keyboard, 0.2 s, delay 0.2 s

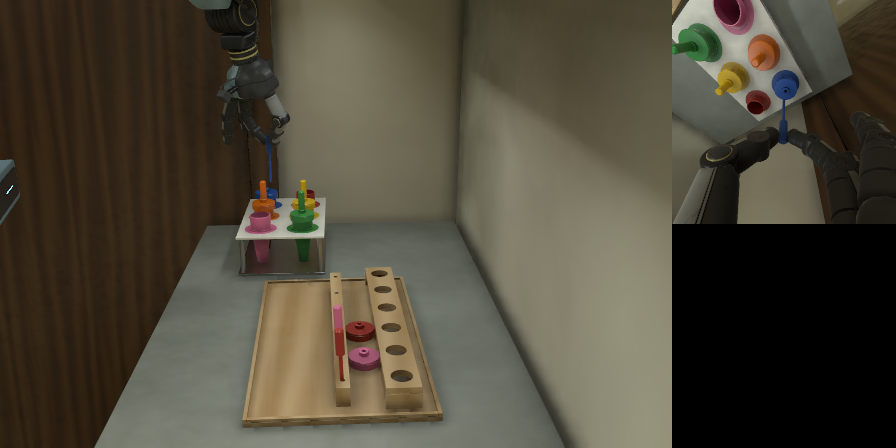R -158 326 1525, 18 96 23, -80 1 60, 8, tips 0 -18 175, 30 95 176, 0 13 178, -30 95 176. Camera 570, -1 33 94, 100 2 0

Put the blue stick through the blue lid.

> f6 w1 x8
